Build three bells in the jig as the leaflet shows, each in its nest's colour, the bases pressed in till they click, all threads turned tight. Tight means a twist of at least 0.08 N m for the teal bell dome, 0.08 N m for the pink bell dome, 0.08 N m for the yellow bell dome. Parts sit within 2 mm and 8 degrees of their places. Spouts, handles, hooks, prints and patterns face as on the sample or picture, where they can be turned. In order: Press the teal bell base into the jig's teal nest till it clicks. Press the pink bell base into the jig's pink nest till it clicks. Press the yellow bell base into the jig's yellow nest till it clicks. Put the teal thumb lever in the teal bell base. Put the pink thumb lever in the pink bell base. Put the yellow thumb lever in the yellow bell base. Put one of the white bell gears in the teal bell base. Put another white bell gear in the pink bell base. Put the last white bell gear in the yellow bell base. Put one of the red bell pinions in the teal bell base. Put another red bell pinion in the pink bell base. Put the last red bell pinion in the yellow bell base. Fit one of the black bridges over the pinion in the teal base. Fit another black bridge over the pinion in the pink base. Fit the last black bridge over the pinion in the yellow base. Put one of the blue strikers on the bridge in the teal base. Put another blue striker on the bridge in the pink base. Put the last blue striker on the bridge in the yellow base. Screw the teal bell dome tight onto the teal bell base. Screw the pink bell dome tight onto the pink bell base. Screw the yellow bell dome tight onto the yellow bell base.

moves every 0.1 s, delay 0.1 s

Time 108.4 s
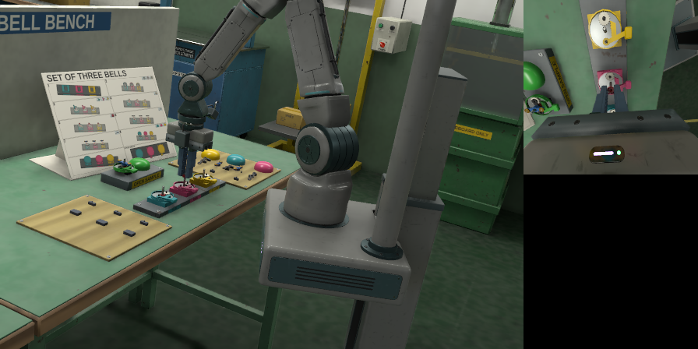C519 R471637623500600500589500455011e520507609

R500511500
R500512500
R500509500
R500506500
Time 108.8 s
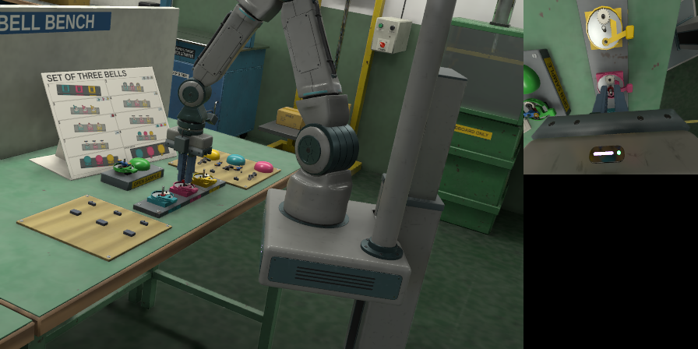C519 R471641623500600500589499455011e517509611

hold
hold
hold
R500500500500500500510
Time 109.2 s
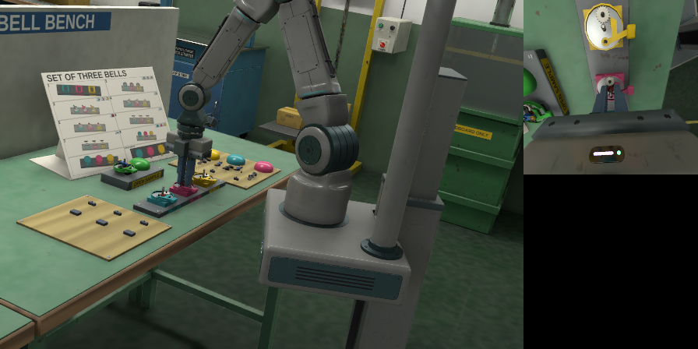C519 R471643623500600500589500455011e516510612

R500500500500500500507
hold
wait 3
R500493500
R500486501
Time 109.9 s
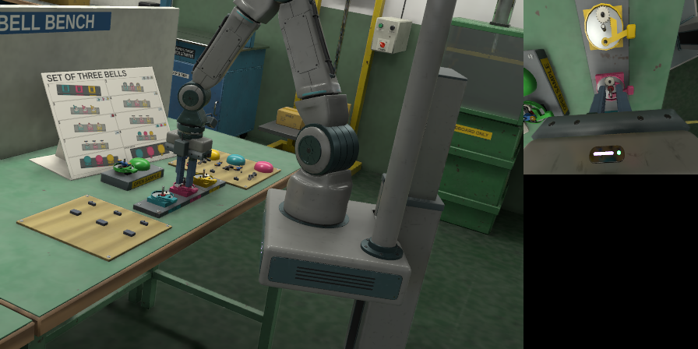C519 R471643623500600500589500455018e516510612

R500478503
R499476508500499500503
R497480523500498500500
R496487537500497500500
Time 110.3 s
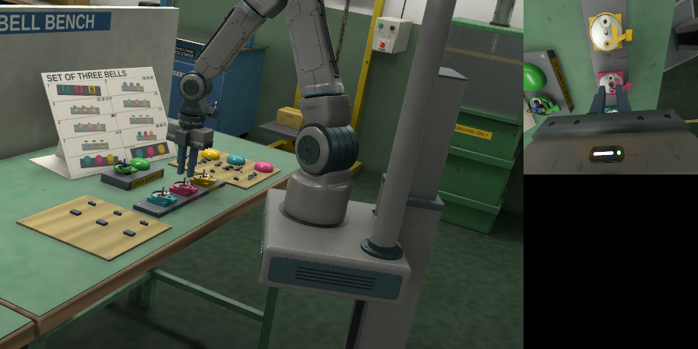C519 R471635624500600500589500455019e522507609

R495495548500497500500
R494498552500496500500
R494500554500496500500
R494500554500496500500
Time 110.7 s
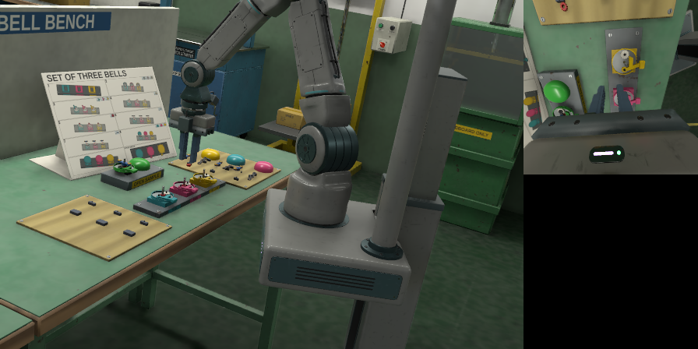C519 R470632641500600500591500459021e523509616

R495501554501496500500
R495502552501496500500e500516530
R495507547501496501500
R496511541500497501500
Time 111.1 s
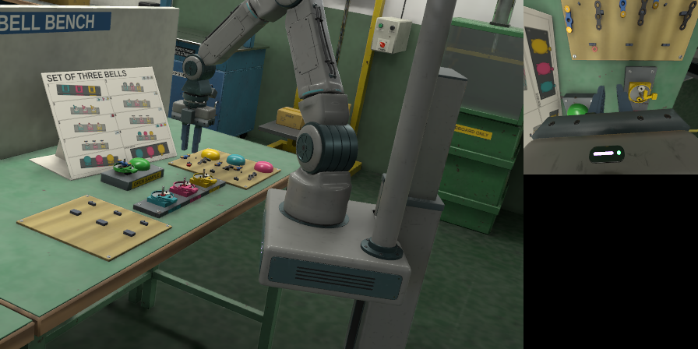C519 R469632663501600500594499465021e523515627

R497517530500497500500
R498521521500497500500
R498521512501497500500
R499516505501498500500
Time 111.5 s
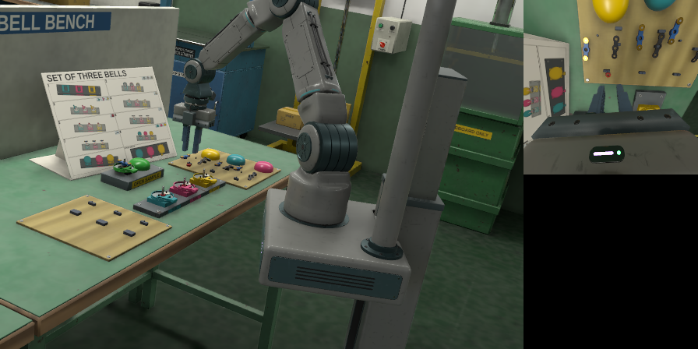C519 R469638676500600499595499469021e522522638

R499508501
hold
hold
hold
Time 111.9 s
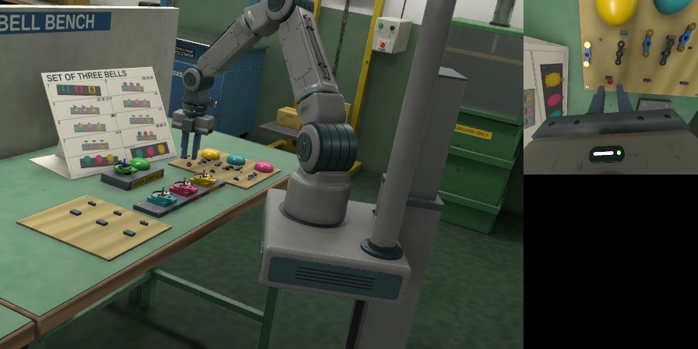C519 R469642678500600500596500471021e520525640

R500506500
R500512500
R500515499
R500512499
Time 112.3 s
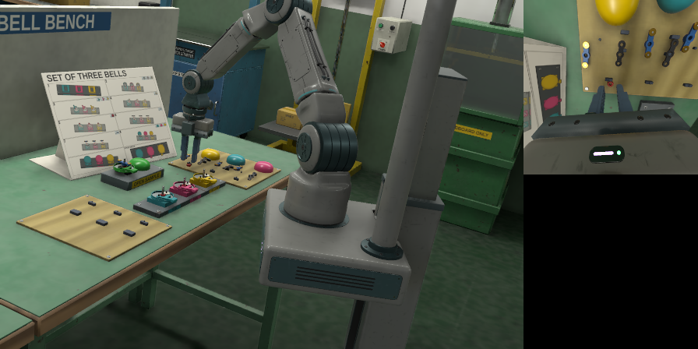C519 R469645678501600500596500471021e519526641

R501508500
R501505500
hold
hold
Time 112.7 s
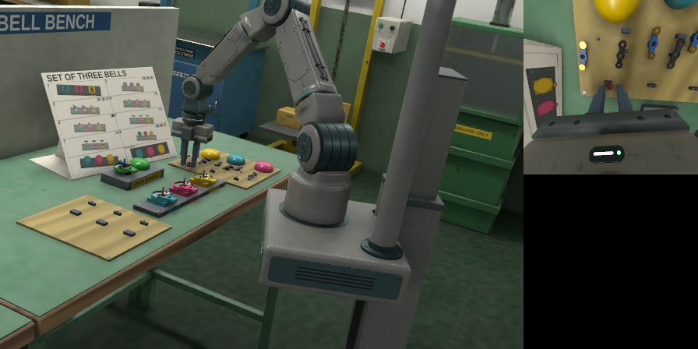C519 R469649678500600500596500471021e518528642

R500500500500499500485
hold
hold
hold
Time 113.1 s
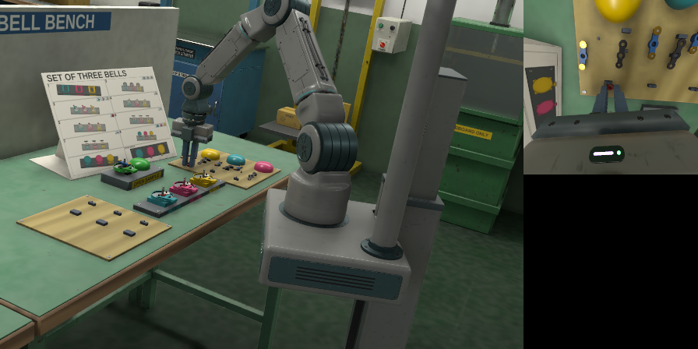C519 R469649678500600500596500472011e518528642

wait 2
R500492500
R500484500
R501475497500501500500
R503472493500503500500
R506472486500504500500
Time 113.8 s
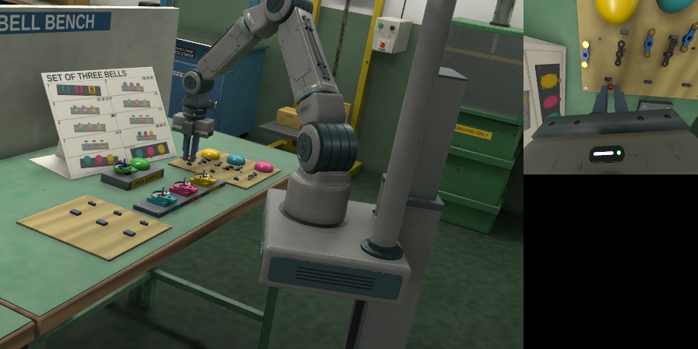C519 R469643678500600500596500471011e520525640

R509477479500504500500
R512485471499505500500
R515490464499505500500
R518495457500505500500
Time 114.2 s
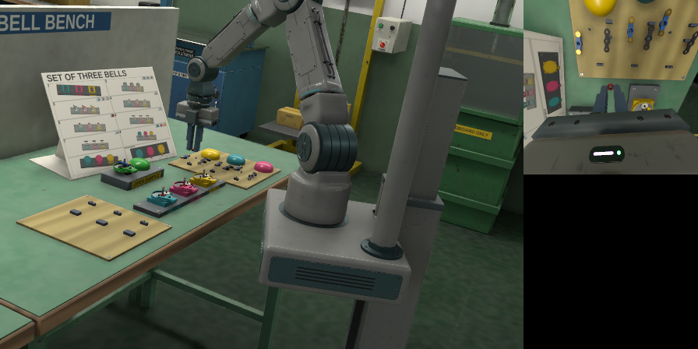C519 R472634669500600500594500465011e524517631

R520498452500504500500
R520501453500505500500
R518503459499505500500
R512505472499504499500
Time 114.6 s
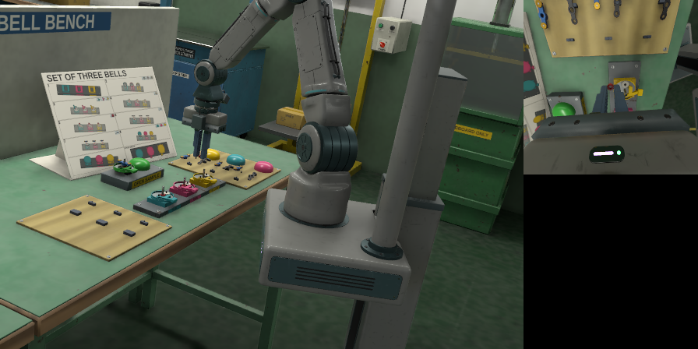C519 R478633651500600501591501459011e528509619

R507507484500503499500
R502506493
hold
hold
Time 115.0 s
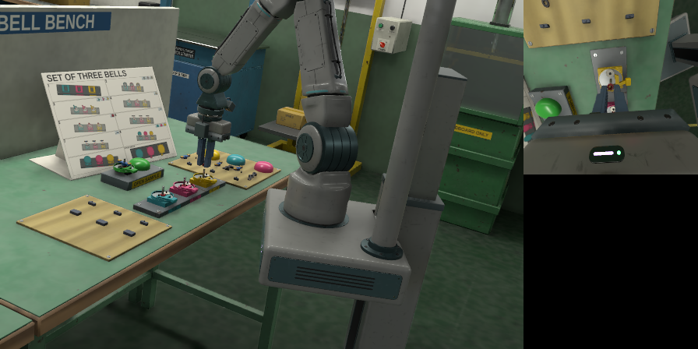C519 R481635642500600501589500455011e527507615

hold
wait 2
R501502501
R501505501
R500506500
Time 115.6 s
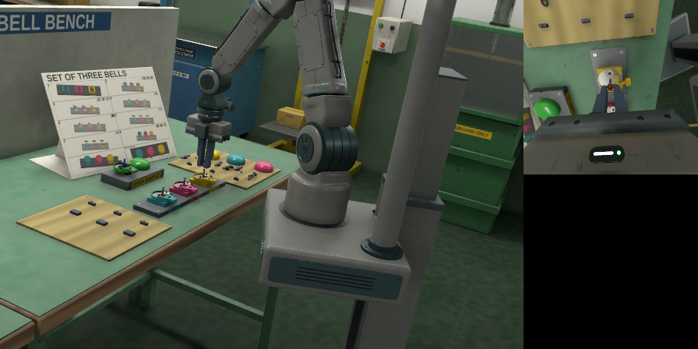C519 R482636643500600501589500455011e527507616

R499505500
R500506500
R500508500
R500510500
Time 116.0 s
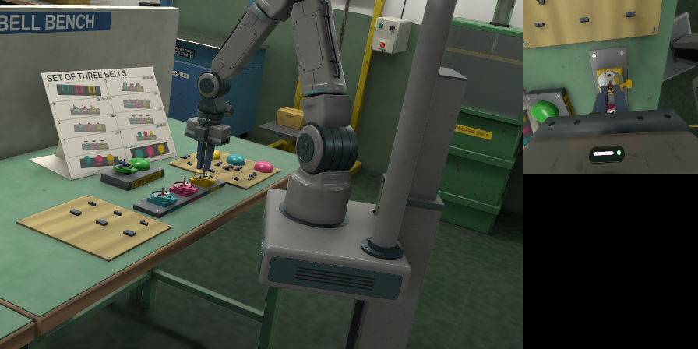C519 R482638643500600500589500455011e526508617

R500511500
R500509500
R500506500
hold
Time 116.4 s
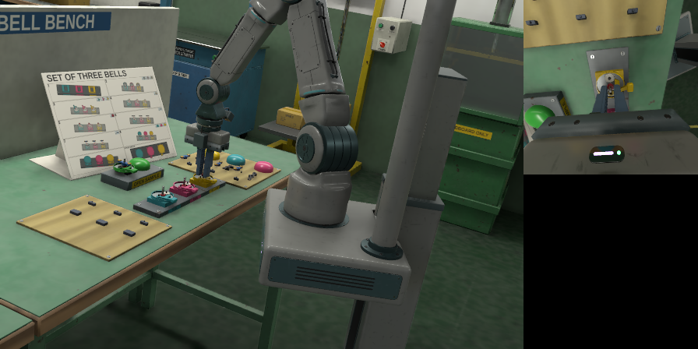C519 R482642643501600500589500455011e524510620

hold
hold
R500500500500500500510
R500500500500500500507
hold
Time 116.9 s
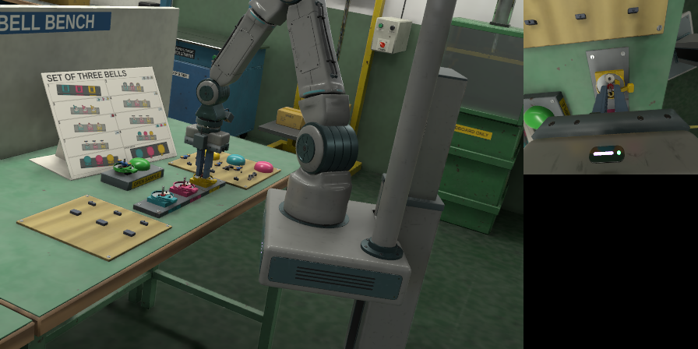C519 R482643643500600501589500455017e523511620

hold
hold
hold
R500493500
R501486500
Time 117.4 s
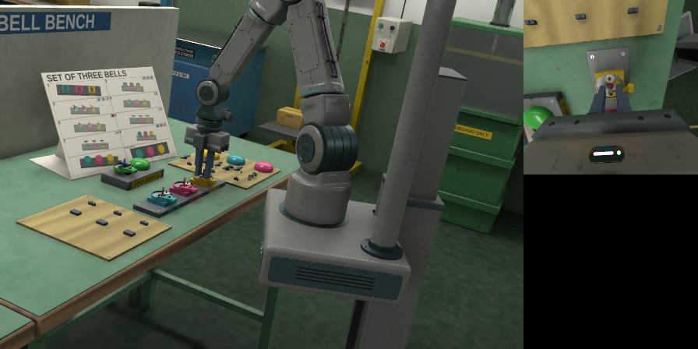C519 R482643643501600501589500455018e523511620

R503478502
R507476506501500501503
R516480515504499501500
R527487524507499501500
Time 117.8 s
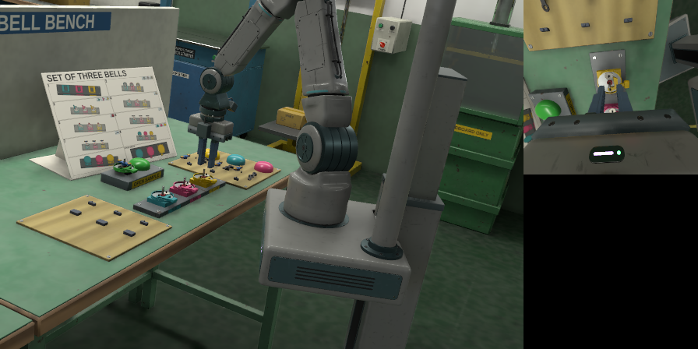C519 R483634644500600502589501455021e528507615

R535494531509499501500
R539498534509499501500
R540501535509498501500
R539502535509498501500
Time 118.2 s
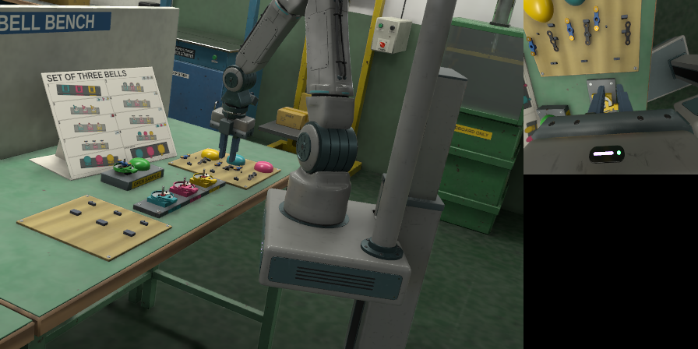C519 R498632656499599514590507457021e535504611

R535505531509499501500
R530509526510499501500
R523515520510499500500
R516519514509499500500
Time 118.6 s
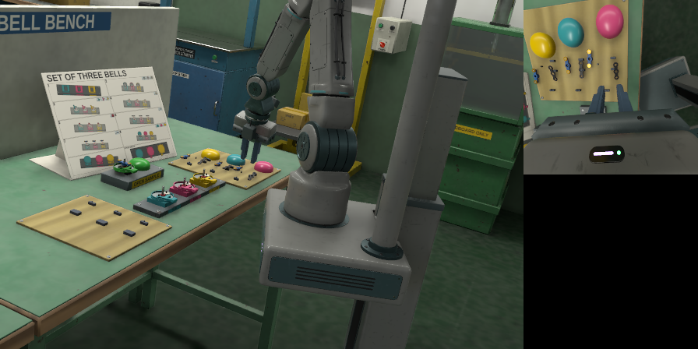C519 R513635667497596526591513460021e538504611

R509520507506499500500
R504515502505499500500
R501507502504500500500
hold
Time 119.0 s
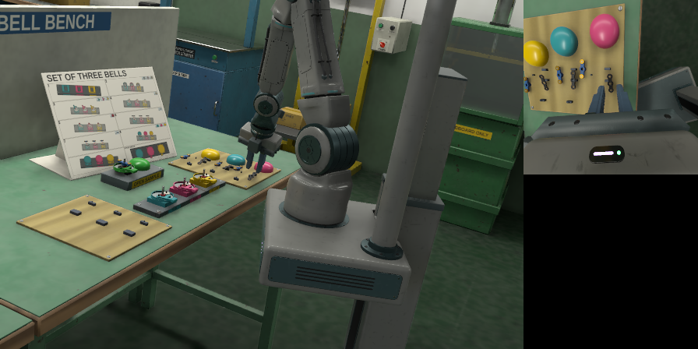C519 R516642669497594534591517463021e525507612

hold
R501500501
hold
hold
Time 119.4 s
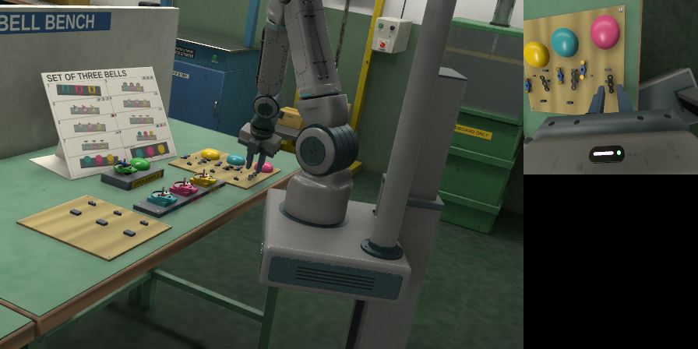C519 R516642670497593535591517463021e520508611

R500506502e486506501
R500512504e477511504
R499514504e475513506
R500512504e481511506
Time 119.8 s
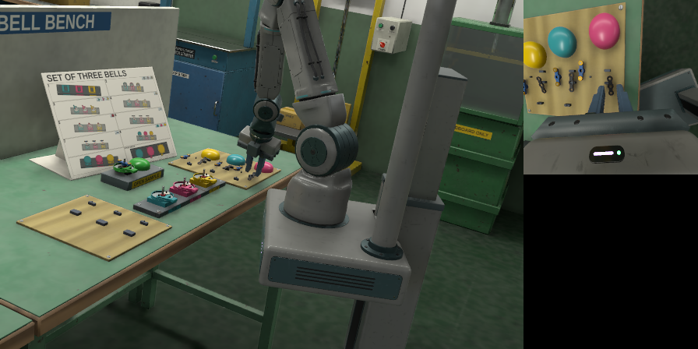C519 R516645671497593535591517463021e515510612

R500508503e487508504
Re493505502
R500501501
hold
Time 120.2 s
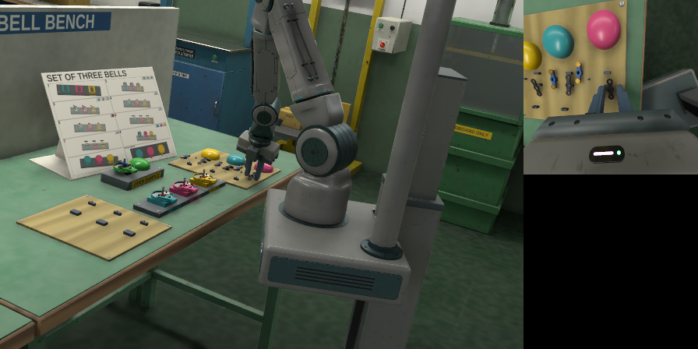C519 R516648672497593535591517463021e510514614

hold
R500500500500500500485
hold
hold
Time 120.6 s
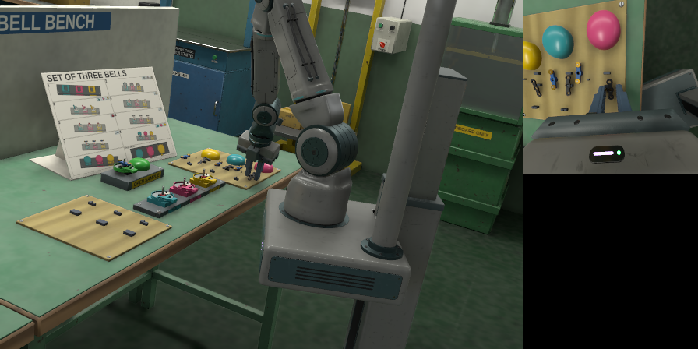C519 R516648672497593535591517463011e510514614

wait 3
R500496500
R500491499
R500485499
R499482498499500501500
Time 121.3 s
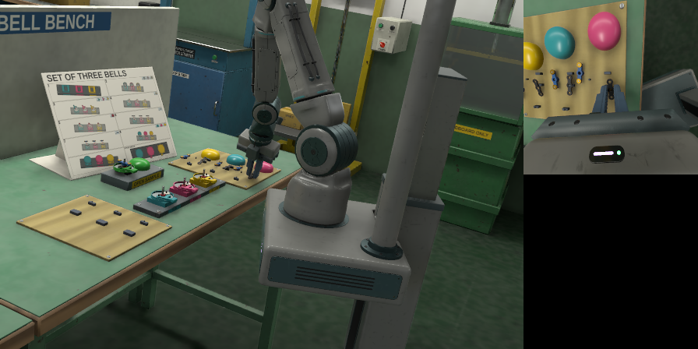C519 R516646672497593535591517462011e512512613

R495478494
R492474489499500500500
R485477477497501499500
R476485465495501499500
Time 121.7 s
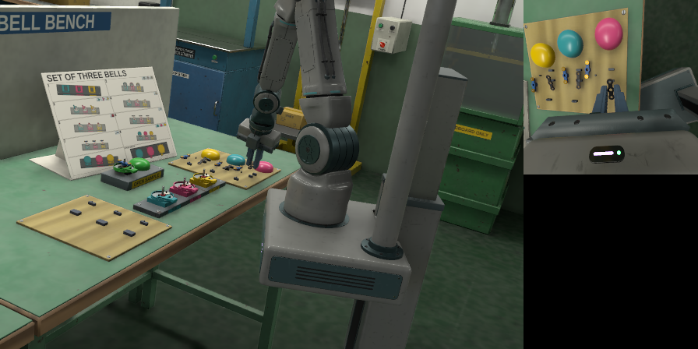C519 R514637669497594535591517462011e530505611

R468493455493500500500
R464498450493500500500
R465500450493501500500
R465501450493501499500
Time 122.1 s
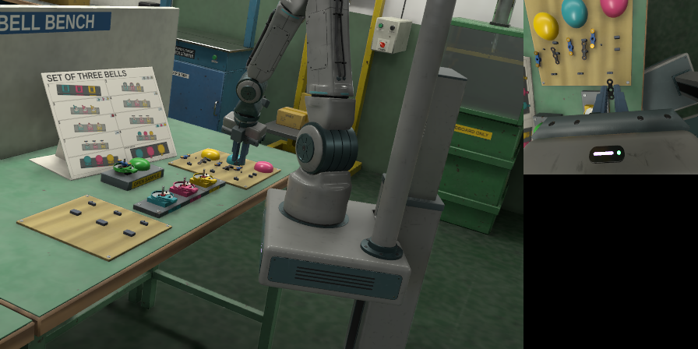C519 R502633654498596528591514460011e535502604

R465501450493500499500
R465501450493500499500
R465501450493501500500
R465500451492501500500
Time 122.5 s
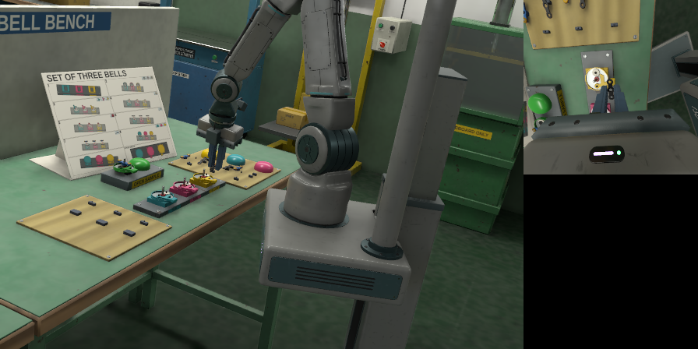C519 R487633635499598519590509458011e530502601

R466500451492501499500
R465500451493501499500
R466501453493501499500
R470502457493501500500
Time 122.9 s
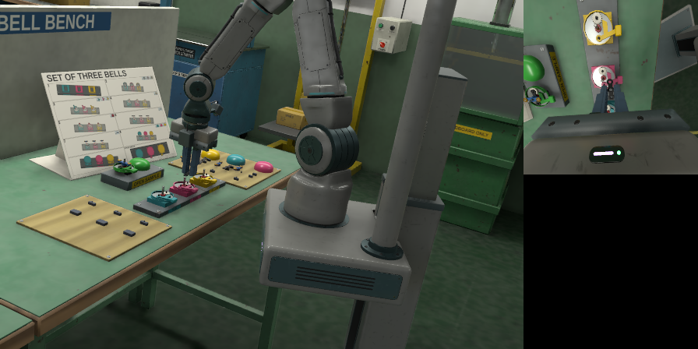C519 R472633616500600509590504456011e523504601

R477504467494501500500
R485507479496500500500
R493507489497500500500
R497504497
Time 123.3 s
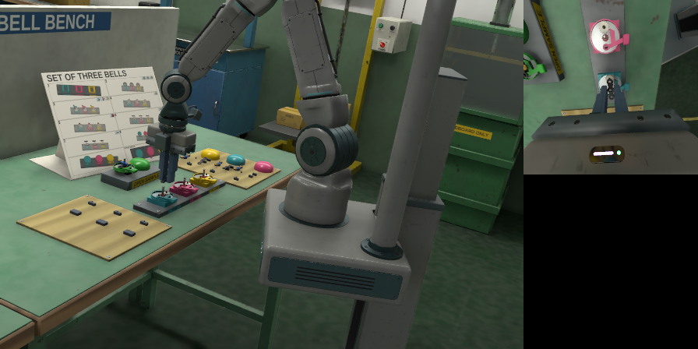C519 R461635602500600501589500455011e515507602

hold
hold
R500500500
hold
R500502500501500500500
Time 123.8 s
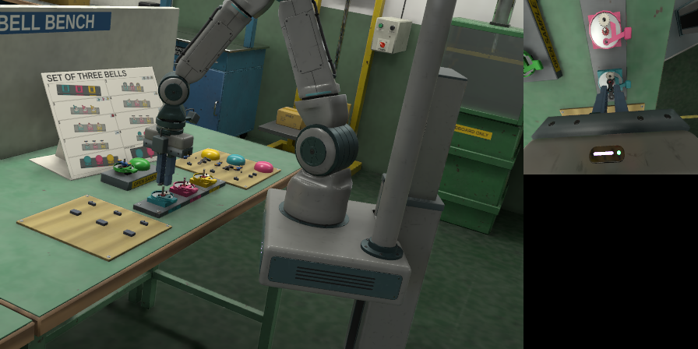C519 R461636601500600500589500455011e514508603

R500505500
R500506500
R500505500
R500504500
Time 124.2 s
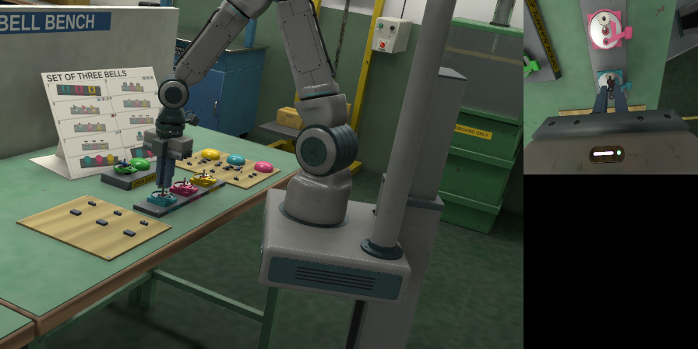C519 R461638601500600501589500455011e513508603

R500503500
R500502500
hold
hold
R500502500
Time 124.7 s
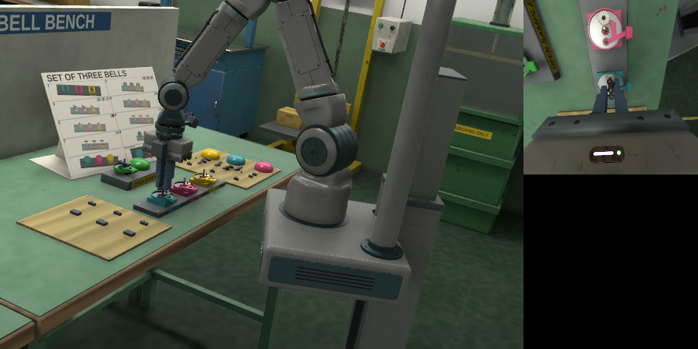C519 R461639601500600501589500455011e512509603

R500505500
R500508500
R500508500
R500507500
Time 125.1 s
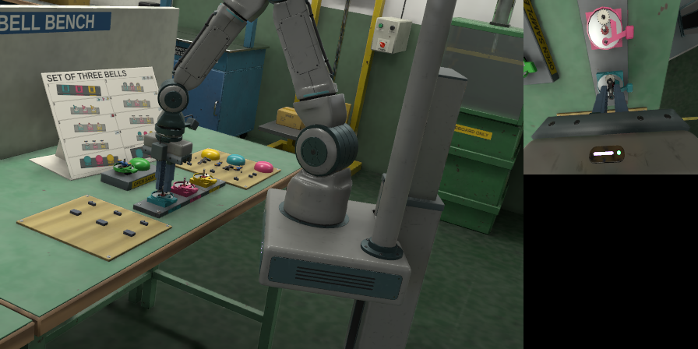C519 R461640601500600501589500455011e510510604

R500505500
hold
hold
hold
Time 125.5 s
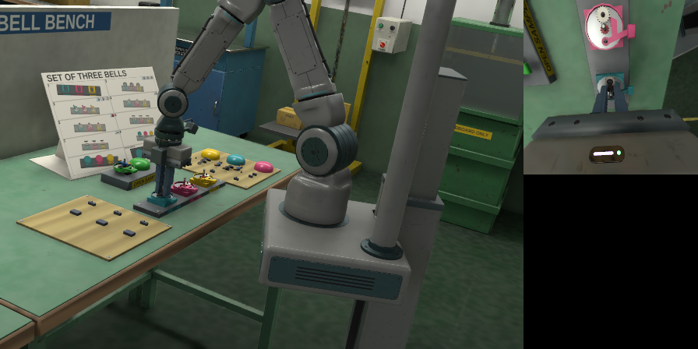C519 R461643601500600501589500455011e508511604

R500500500500499500510
R500500500500499500507
hold
hold
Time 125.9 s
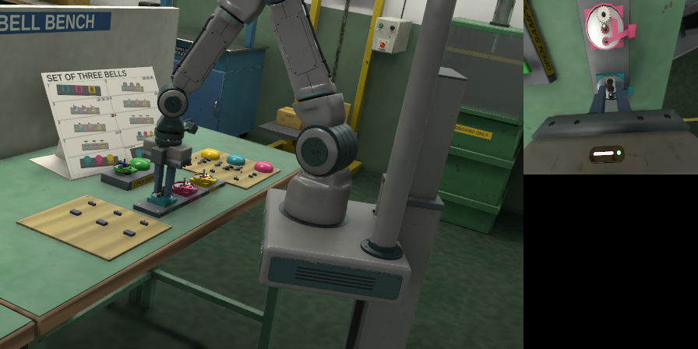C519 R461643601500600501590500456018e508511604

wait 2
R500493500
R500485501500501500500
R502477505500502500500
R505475511500505500533
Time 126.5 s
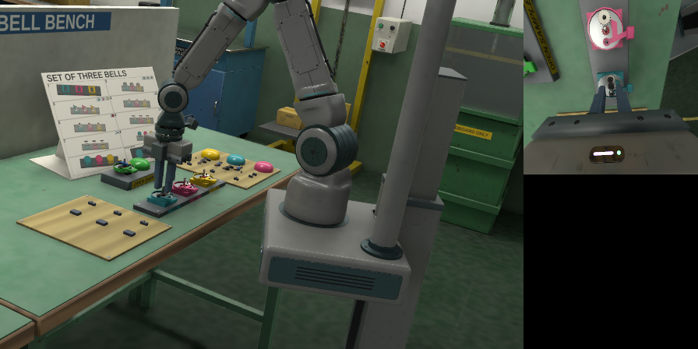C519 R461639602500600501589500455018e511510603

R510480526500512500500
R515488540500519500500
R519496550500525499500
R520499553500527500500
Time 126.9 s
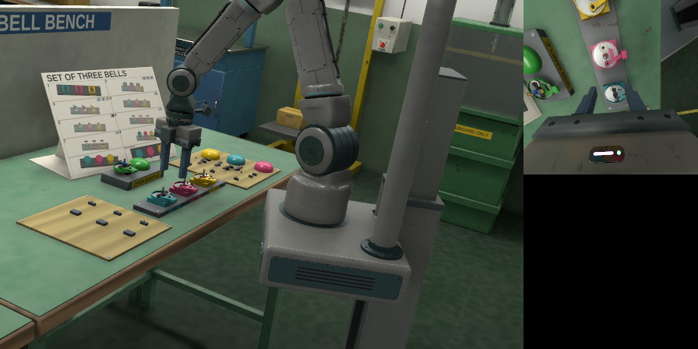C519 R466632613500600501579501439051e520506603

R521500554500528500500
R521500554500528500500
R521500554500528500500
R520500553500529500500
